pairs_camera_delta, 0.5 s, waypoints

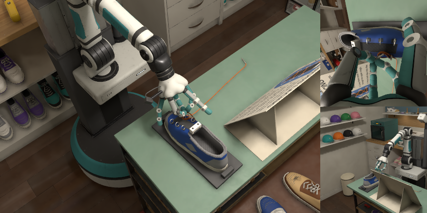R 89 23 1187, 44 82 37, 35 -54 77, 3, tips 0 -8 134, 94 -30 142, 7 9 135, -6 7 134, -98 -32 141. Base. Camera 1114, -8 -58 -81

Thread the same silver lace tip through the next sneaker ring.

position x=-20 y=+19 z=+12 rotation rx=-5.6 ry=+12.0 rz=-0.5 grip=-3 thumb thumb_x=+0 thumb_y=+5 thumb_z=-4 index index_x=+0 index_y=+0 index_z=+0 middle middle_x=-4 middle_y=-5 middle_z=-4 ring ring_x=+3 ring_y=-4 ring_z=-4 little little_x=-4 little_y=-2 little_z=-3 | base forward=+0 left=+0 turn_left=+0.0
